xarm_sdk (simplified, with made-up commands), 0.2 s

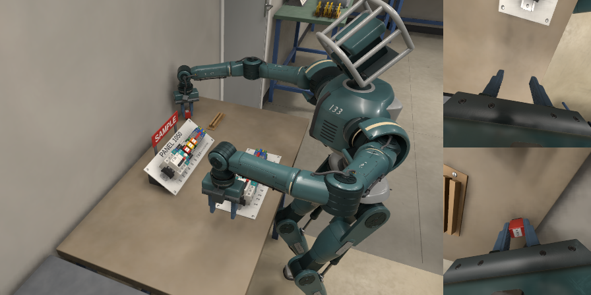R 579 -471 33, -1 -1 -100, 99 16 -2, 27. L 510 262 142, -1 0 -100, -87 49 1, 55. Base. Camera 613 958 915, -11 -79 -61, -99 13 1
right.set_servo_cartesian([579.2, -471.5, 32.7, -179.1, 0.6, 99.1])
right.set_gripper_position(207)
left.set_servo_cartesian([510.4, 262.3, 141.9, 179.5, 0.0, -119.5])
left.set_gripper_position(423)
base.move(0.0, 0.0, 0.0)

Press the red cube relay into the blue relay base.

right.set_servo_cartesian([579.2, -471.5, 34.7, -179.1, 0.6, 99.1])
right.set_gripper_position(123)
